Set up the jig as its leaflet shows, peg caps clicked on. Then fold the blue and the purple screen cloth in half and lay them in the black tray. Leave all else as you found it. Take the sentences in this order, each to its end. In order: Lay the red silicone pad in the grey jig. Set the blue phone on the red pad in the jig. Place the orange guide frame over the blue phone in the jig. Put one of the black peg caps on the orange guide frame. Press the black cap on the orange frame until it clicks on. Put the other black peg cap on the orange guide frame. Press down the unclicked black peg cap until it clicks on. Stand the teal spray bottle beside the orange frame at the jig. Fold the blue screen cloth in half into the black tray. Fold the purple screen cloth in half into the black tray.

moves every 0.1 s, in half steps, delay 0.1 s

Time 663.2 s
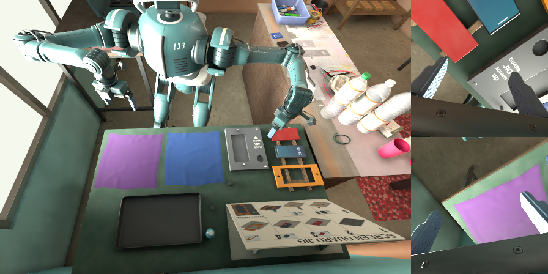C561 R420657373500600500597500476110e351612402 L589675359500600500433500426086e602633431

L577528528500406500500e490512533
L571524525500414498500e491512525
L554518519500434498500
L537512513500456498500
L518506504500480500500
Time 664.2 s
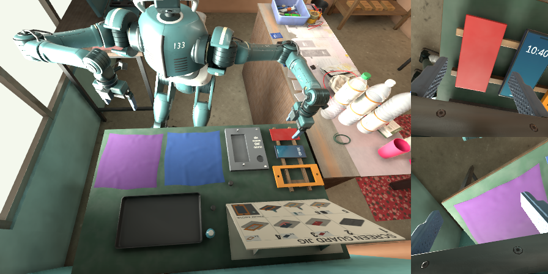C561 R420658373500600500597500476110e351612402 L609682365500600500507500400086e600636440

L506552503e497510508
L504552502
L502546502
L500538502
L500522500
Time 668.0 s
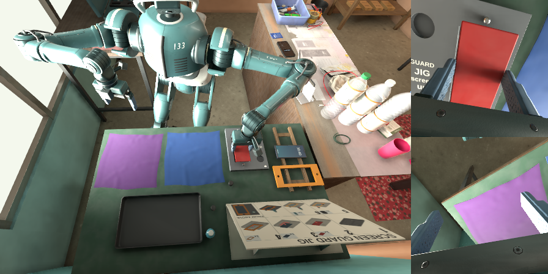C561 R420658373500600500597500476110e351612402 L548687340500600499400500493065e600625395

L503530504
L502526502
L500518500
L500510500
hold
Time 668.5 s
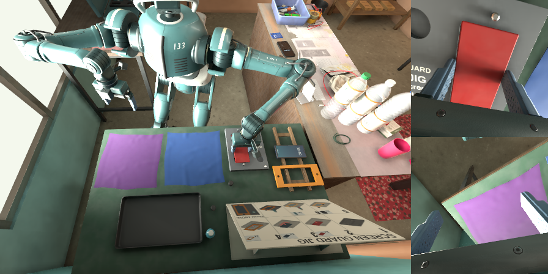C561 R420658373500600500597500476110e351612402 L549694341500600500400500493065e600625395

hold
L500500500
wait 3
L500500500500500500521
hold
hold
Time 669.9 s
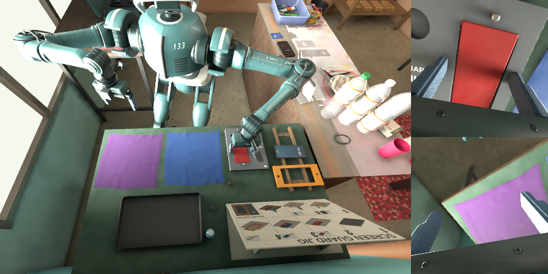C561 R420658373500600500597500476110e351612402 L549694341500600500400500493086e600625395

L534456500500476500500
L558462501500456500500
L582474502500440500500
L598486503500430500500
L603492501500428500500
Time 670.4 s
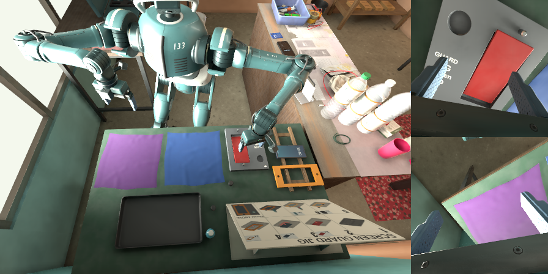C561 R420658373500600500597500476110e351612402 L561685341500600500406500466086e602626404

L605492501500426500500e503512543
L602492503500426500500e502512534
L602492503500428498500e501508526
L603492501500428498500e500506516
L599492501500430500500
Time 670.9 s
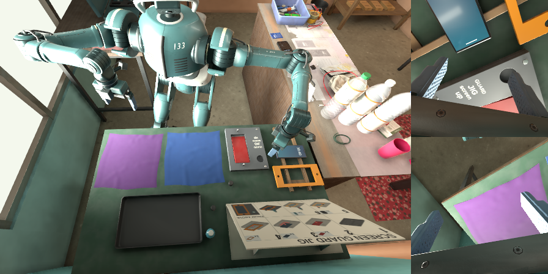C561 R420658373500600500597500476110e351612402 L588682341500600500448500415086e603629415

L591494502500434500500
L578494502500444498500
L556494501500460498500
L532496500500478498500
L514498500500490500500
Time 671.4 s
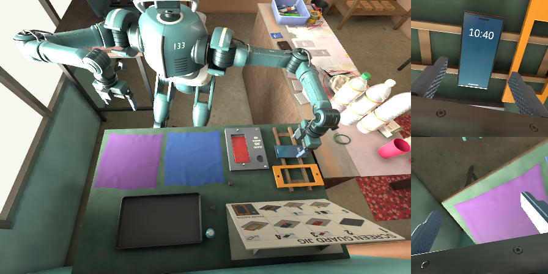C561 R420658373500600500597500476110e351612402 L610681341500600500499500400086e603629416

L504500499
hold
hold
L482502496500512500500
L461502493500528500500
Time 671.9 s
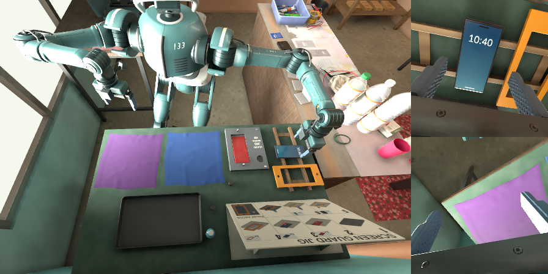C561 R420658373500600500597500476110e351612402 L611680341500600500503500400086e603628416

L435502488500546500500
L416504481500562500500e498502482
L402504479500572500500
L396504477500576500500
L394504478500576500500
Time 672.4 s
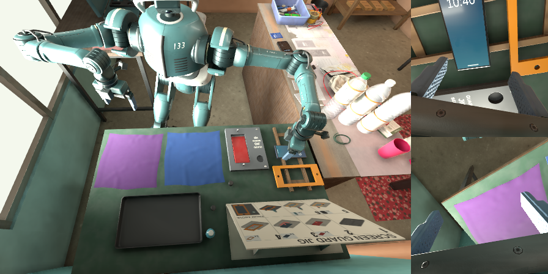C561 R420658373500600500597500476110e351612402 L594681338500600500460500408086e603628412

L392504478500576502500
L394504478500576502500
L396506479502576500500
L400504477500572500500
L410504480500564502500
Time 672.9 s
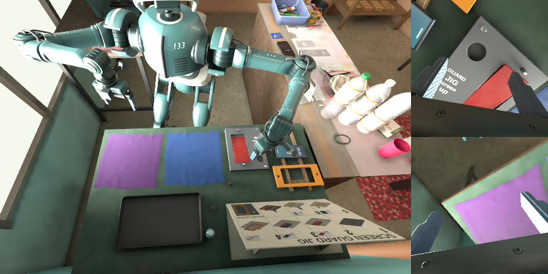C561 R420658373500600500597500476110e351612402 L566683333500600501410500456086e601625399

L433502485500548502500
L457502490500532500500
L480502495500516500500
hold
L500500500
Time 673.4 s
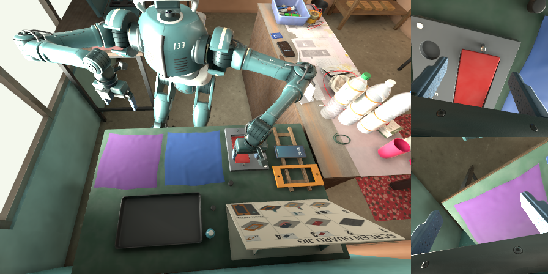C561 R420658373500600500597500476110e351612402 L550683329500600501400500494086e597623388

hold
L500502500
L500516500
L502532500
L500540500500500502500
L500538500
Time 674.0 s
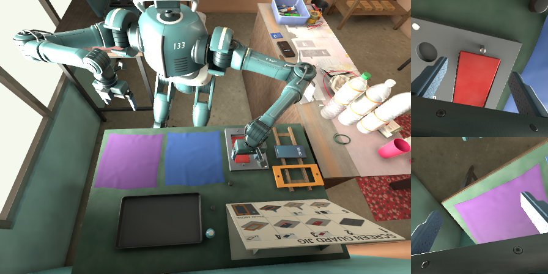C561 R420658373500600500597500476110e351612402 L550687329500600501400500493086e597624387

L500532500
L500526500
L500516500
L500506500500498500500
hold
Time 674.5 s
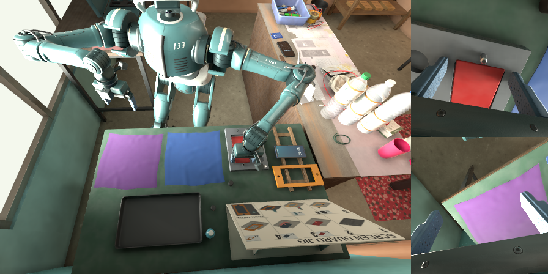C561 R420658373500600500597500476110e351612402 L550694329499600501400499493086e597625387

hold
L500502500500500500476
hold
hold
hold
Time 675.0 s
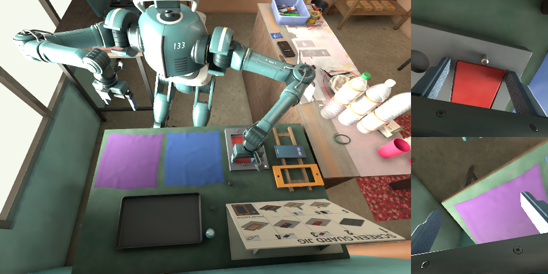C561 R420658373500600500597500476110e351612402 L550694329499600500400500492075e597625387

hold
hold
L498500502500500502496
L497502508
L496502512500502500500
L498502512
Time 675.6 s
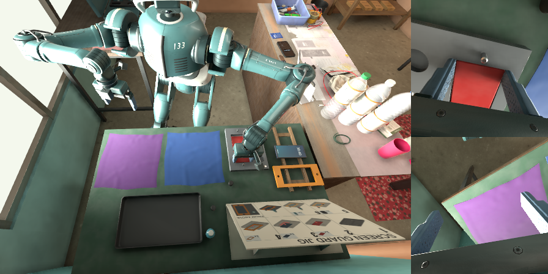C561 R420658373500600500597500476110e351612402 L550694330499600500400499493066e597625387

hold
hold
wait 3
L500502500502498500521
hold
L502502500500500500500
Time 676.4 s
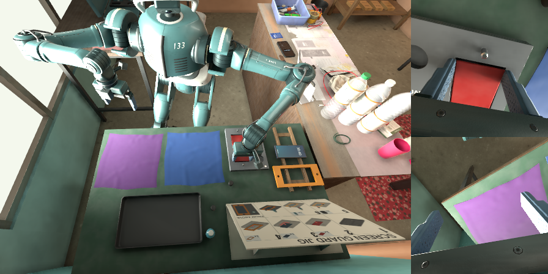C561 R420658373500600500597500476110e351612402 L550694331499600501400499493069e597625388

hold
hold
hold
L500492500
L500476500
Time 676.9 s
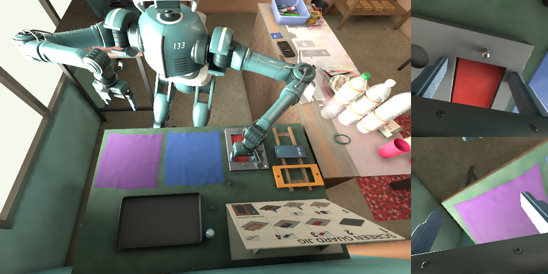C561 R420658373500600500597500476110e351612402 L550694331500600501400500493087e597625388

L514460502500490502500
L537456507500472500500
L563462512500452500500
L585476517500438500500
L598488521500430500500e516512567
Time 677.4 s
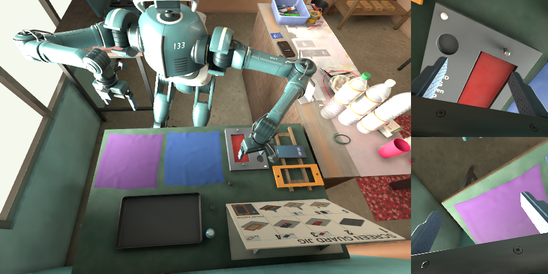C561 R420658373500600500597500476110e351612402 L559685333499600500405499469087e600624394

L602492521500428500500e512516564
L598492521500428500500e507514557
L602490521500426498500e505510553
L602492521500426498500e503510541
L600492521500428498500
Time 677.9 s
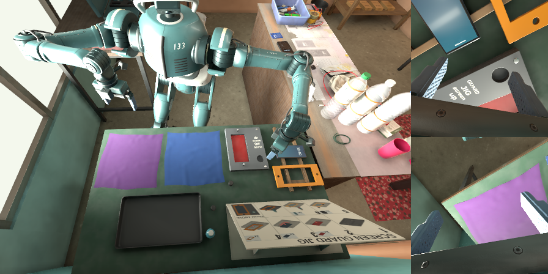C561 R420657373500600500597500476110e351612402 L586682338499600500444499417087e603628410

L596492520500432498500
L588492519500436498500
L571494515500448500500
L551496511500464500500
L528498506500480498500
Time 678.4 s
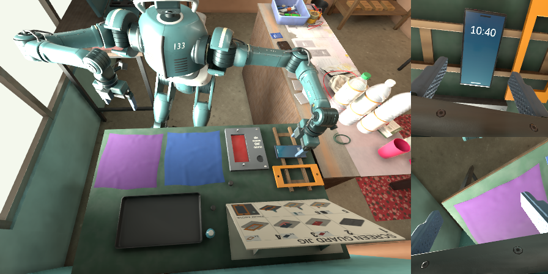C561 R420658373500600500597500476110e351612402 L609681342499600500497500400087e603629417

L512500502
hold
hold
hold
L498518498
L501538496e499508496
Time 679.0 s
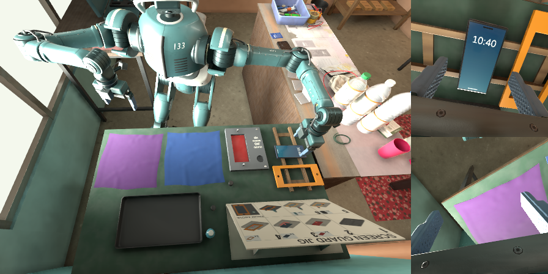C561 R420658373500600500597500476110e351612402 L611681343501600500503500400087e603628418

L500552498
L500554498500500502500
L500548500
L500538498
L500522500
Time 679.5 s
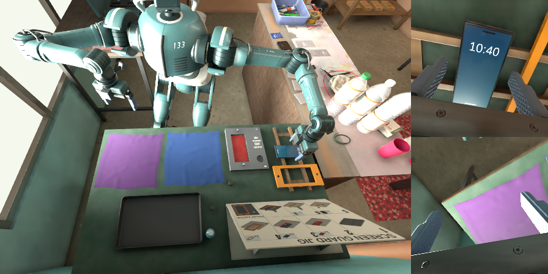C561 R420658373500600500597500476110e351612402 L611692342500600500503500400087e603629416

hold
hold
hold
L500498500500500500473
hold
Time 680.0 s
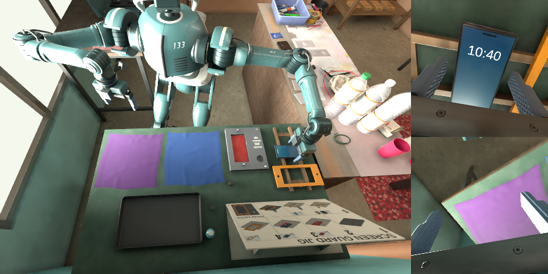C561 R420658373500600500597500476110e351612402 L611695342500600500503500400087e603629416

hold
hold
hold
hold
L498492500
L498474500500500500490
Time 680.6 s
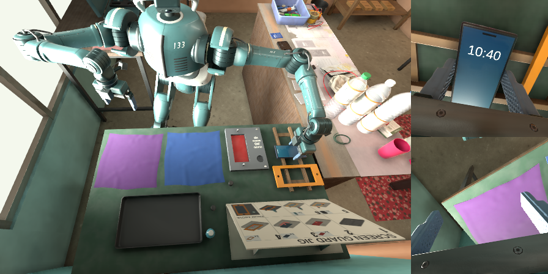C561 R420658373500600500597500476110e351612402 L611695342500600500503500400066e603629416

L486458498500508500500
L464450497500524500500
L438458496500544500500
L416478497500562500500e500506500
L402494495500570500500
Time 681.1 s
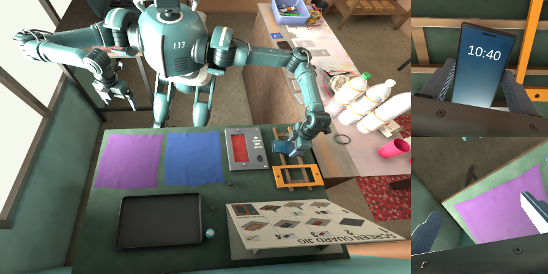C561 R420658373500600500597500476110e351612402 L602685342500600500480500402066e603628417

L398500495500572500500
L396498495500574502500
L398500495500574502500
L396500495500574502500
L396500495500572500500
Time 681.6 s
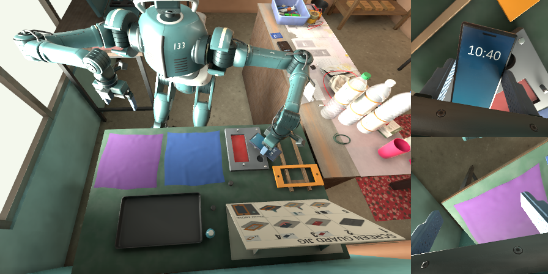C561 R420658373500600500597500476110e351612402 L575685341500600500424500436066e603627412

L400498495500570500500
L410498496500564502500
L426500497502552502500
L448500497502536500500
L472498498500522500500
